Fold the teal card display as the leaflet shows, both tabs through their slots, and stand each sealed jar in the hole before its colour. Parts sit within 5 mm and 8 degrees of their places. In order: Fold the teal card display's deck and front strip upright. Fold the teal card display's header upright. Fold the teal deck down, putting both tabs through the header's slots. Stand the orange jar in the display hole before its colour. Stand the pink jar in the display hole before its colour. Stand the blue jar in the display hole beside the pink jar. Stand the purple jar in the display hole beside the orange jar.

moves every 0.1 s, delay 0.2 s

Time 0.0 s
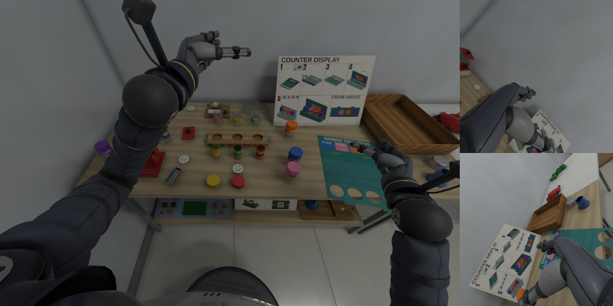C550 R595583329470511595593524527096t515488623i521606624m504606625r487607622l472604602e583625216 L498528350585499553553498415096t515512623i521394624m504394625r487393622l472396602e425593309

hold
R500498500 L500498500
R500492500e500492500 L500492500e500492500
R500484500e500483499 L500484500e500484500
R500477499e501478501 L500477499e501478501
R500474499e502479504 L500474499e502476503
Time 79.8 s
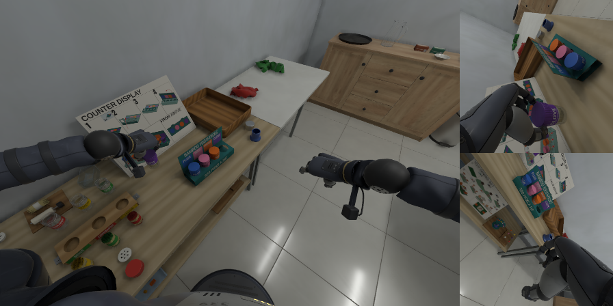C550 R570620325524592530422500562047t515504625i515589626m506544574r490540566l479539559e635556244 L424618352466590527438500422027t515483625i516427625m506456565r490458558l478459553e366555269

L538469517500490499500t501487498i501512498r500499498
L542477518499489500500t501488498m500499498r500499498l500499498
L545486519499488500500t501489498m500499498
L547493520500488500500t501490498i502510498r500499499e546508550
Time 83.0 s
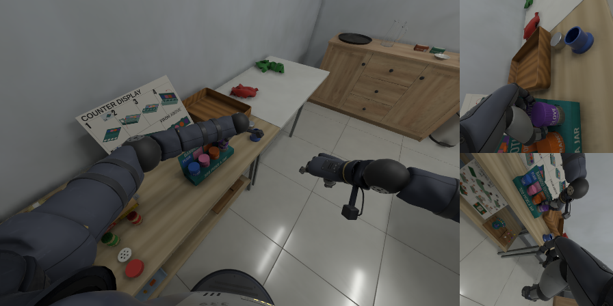C550 R570620325524592530422500562047t515504625i515589626m506544574r490540566l479539559e635556244 L491638388460591501498500400027t514483624i515427625m506455564r490458557l478459552e443580318

Lt500489498i501510498m500499498r500499499l500499499
L500501499t501487498i501512498r500499498l500499498
Li502513498m500499498
Lt502488498i502512498m500500499r500500498
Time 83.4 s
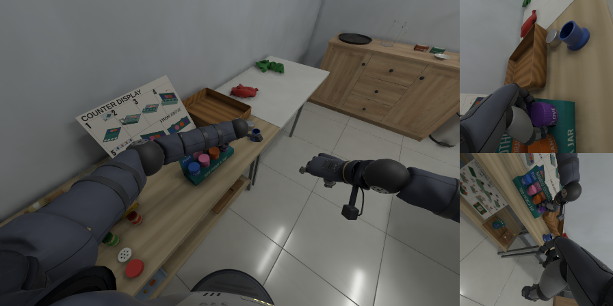C550 R570620325524592530422500562047t515504625i515589626m506544574r490540566l479539559e635556244 L491642388460591501498500400026t514482624i515427625m506456566r490458559l479459553e444582317

Lt501495499i501505499r499500500
Lt500501500i500499500m500500501r500500501l500500501
Lt500502500i500498500
Lt500503500i500497500
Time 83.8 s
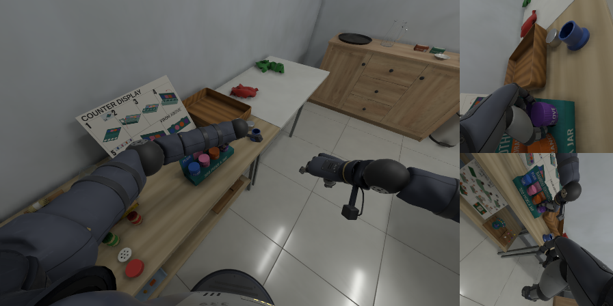C550 R570620325524592530422500562047t515504625i515589626m506544574r490540566l479539559e635556244 L491642388460591501498500400026t514482624i515427625m506455564r490457557l478459552e444582317

hold
hold
L500500499t501503500i500496500m500501503r500501503l500500502
L500499498t501501500i500498500m500501506r500502504e498497501
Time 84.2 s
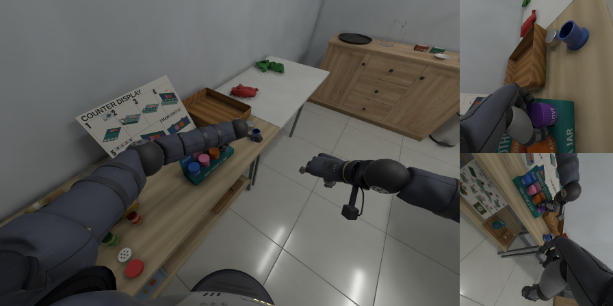C550 R570620325524592530422500562047t515504625i515589626m506544574r490540566l479539559e635556243 L491643388460591501498500400031t514485624i515423625m506455565r490457558l478459553e444582317

L501488497t501506500i500493500m500501507r500500504l501502503e496492503
L503472496i500494500m500500505r500499503l500501503e494487505
L510461491m500500503r500500502
L519458484t500501500i500499500m500500502r500500502l500500502
